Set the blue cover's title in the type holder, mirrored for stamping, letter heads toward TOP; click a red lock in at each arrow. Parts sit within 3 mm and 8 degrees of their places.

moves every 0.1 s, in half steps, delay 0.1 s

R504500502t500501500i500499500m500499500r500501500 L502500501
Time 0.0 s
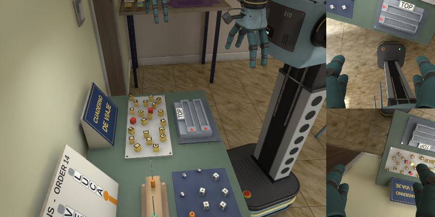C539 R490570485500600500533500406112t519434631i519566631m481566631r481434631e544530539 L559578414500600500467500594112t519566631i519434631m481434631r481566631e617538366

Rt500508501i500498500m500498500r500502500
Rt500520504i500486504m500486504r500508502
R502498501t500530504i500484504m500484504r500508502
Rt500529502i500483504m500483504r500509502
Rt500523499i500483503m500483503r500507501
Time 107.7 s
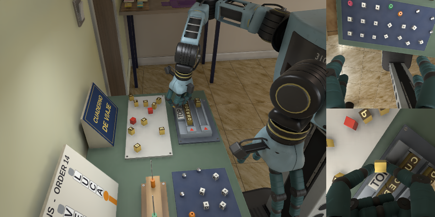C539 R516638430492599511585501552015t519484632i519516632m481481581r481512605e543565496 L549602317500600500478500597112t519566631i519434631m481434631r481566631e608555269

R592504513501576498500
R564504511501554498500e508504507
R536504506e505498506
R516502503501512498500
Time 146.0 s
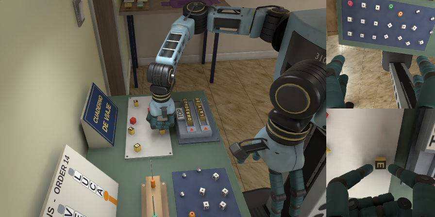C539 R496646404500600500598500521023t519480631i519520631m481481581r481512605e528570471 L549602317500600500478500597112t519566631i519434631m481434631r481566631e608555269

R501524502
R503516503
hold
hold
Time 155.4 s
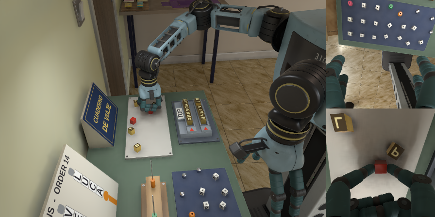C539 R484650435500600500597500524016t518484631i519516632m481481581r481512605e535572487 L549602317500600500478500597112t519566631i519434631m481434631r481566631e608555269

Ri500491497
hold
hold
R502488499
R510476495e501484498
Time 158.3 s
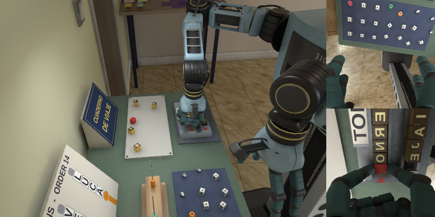C539 R522644406500600501600500508015t518485631i519516632m481481581r481512605e531568479 L549602317500600500478500597112t519566631i519434631m481434631r481566631e608555269

R502500501
hold
Rt500494500i500504500
Rt500491500i500506500
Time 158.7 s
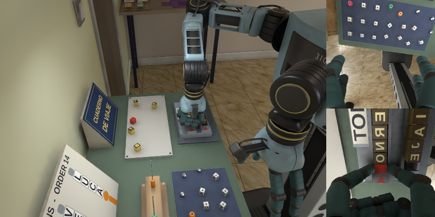C539 R522644406500600501600500508017t518483631i519516631m481481581r481512605e531568479 L549602317500600500478500597112t519566631i519434631m481434631r481566631e608555269

Rt500488499i500509500
Rt500496500i500504500
Rt500503500i500500499
Rt500506500i500497499
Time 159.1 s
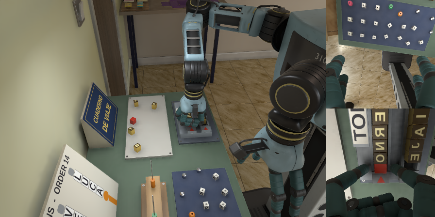C539 R522644406500600501600500508031t519476631i519522631m481481581r481512605e531568479 L549602317500600500478500597112t519566631i519434631m481434631r481566631e608555269

Ri500497500
Rt500502500
hold
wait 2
R501488502
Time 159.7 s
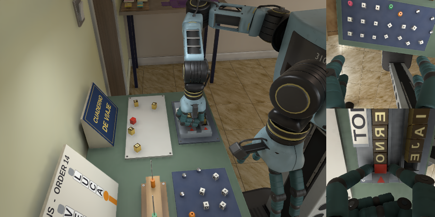C539 R522644406500600501600500508023t519480631i519520631m481481581r481512605e531568479 L549602317500600500478500597112t519566631i519434631m481434631r481566631e608555269

R499478502
R490466505500494500500
R472462508500484500500
R439468517498466499500
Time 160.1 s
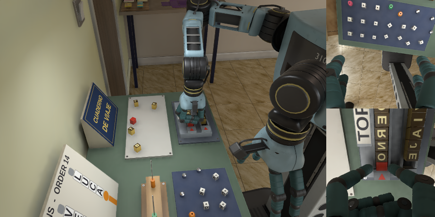C539 R520639407500600501599500512023t519480631i519520631m481481581r481512605e531566480 L549602317500600500478500597112t519566631i519434631m481434631r481566631e608555269

R408480527498450499500
R386492533498440499500
R376498536499436502500e495504490
R374502537499434502500e491502481
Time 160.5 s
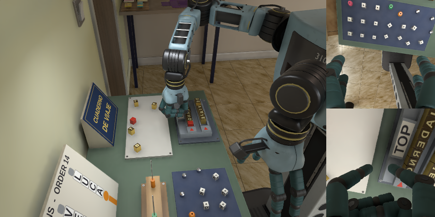C539 R502637412501600500590499543023t519480631i519520631m481481581r481512605e532566480 L549602317500600500478500597112t519566631i519434631m481434631r481566631e608555269

R373506539499432502500
R373520539499432502500
R378532539499436502500
R405540532499450504500
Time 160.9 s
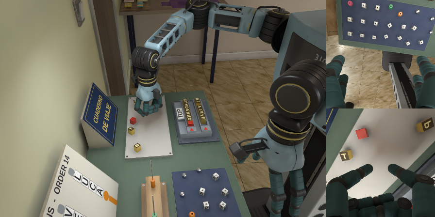C539 R480640418502600500566499575023t519480631i519520631m481481581r481512605e529569474 L549602317500600500478500597112t519566631i519434631m481434631r481566631e608555269

R437538523499466504500
R469524512
hold
R499502502501498502500
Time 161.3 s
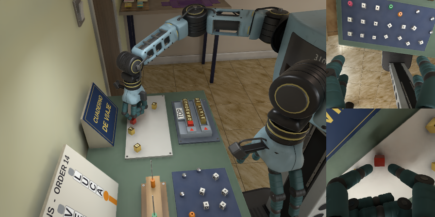C539 R471645421501600499554500584023t519480631i519520631m481481581r481512605e528572470 L549602317500600500478500597112t519566631i519434631m481434631r481566631e608555269

hold
hold
R500512500
R502522499
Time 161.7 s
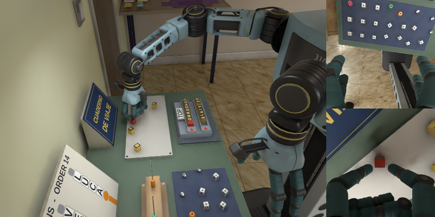C539 R471645421500600500554500584023t519480631i519520631m481481581r481512605e527572470 L549602317500600500478500597112t519566631i519434631m481434631r481566631e608555269

R502528499
R502524501
hold
hold
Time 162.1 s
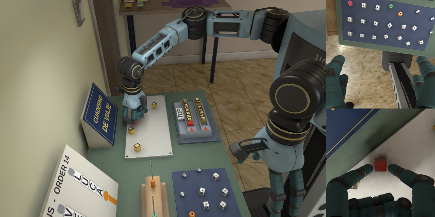C539 R471650421500600500554500584023t519480631i519520631m481481581r481512605e527574469 L549602317500600500478500597112t519566631i519434631m481434631r481566631e608555269

hold
R504500501
hold
Rt500505500i500496499
Ri500496499
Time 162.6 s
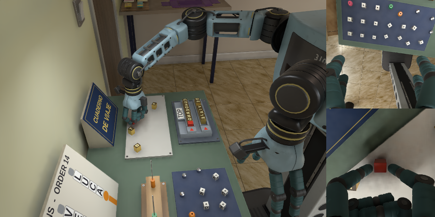C539 R471650421500600500554500584022t519481631i519519631m481481581r481512605e527575469 L549602317500600500478500597112t519566631i519434631m481434631r481566631e608555269

Ri500496500
hold
Rt500502500i500496500
Rt500503500i500494499
Ri500493499
Rt500504499i500492498
Ri500491497
Rt500505498
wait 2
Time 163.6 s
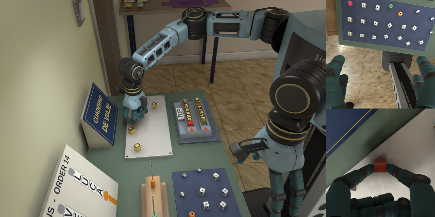C539 R471650421500600500554500584015t518484631i519516632m481481581r481512605e527575469 L549602317500600500478500597112t519566631i519434631m481434631r481566631e608555269

R515488498500506500500
R533476493500512500500
R567456485500526500500
R601444478500540500500
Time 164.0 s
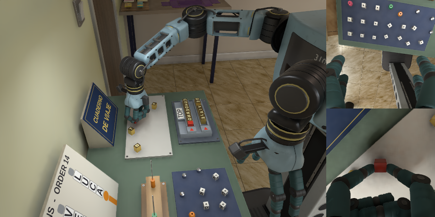C539 R476647420500600500559500580015t518484631i519515632m481481581r481512605e528572473 L549602317500600500478500597112t519566631i519434631m481434631r481566631e608555269

R625440473500550500500
R634448471498554499500e522464544
R636466472499554498500
R633482473499556498500
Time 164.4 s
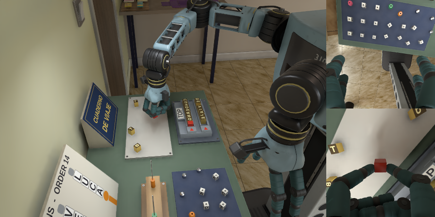C539 R497638415498600500581502559015t518484631i519515632m481481581r481512605e532566481 L549602317500600500478500597112t519566631i519434631m481434631r481566631e608555269

R633494473501556496500
R633498473501556498500
R633502473501554498500
R626502475499552498500
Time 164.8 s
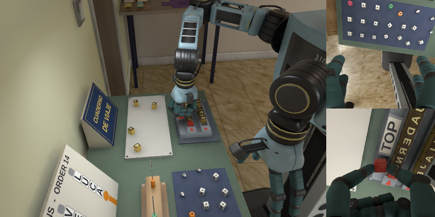C539 R520637410498600500596502529015t518484631i519515632m481481581r481512605e533565483 L549602317500600500478500597112t519566631i519434631m481434631r481566631e608555269

R599504482499540498500
R568504489499528498500
R537504494
R517502499501506498500
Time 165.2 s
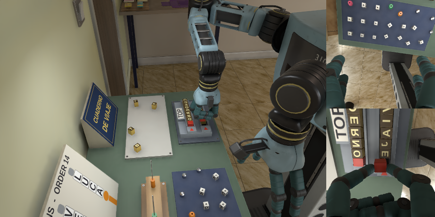C539 R534638407499600500600501510015t518484631i519515632m481481581r481512605e533565482 L549602317500600500478500597112t519566631i519434631m481434631r481566631e608555269

hold
hold
hold
R502506501
R502514499
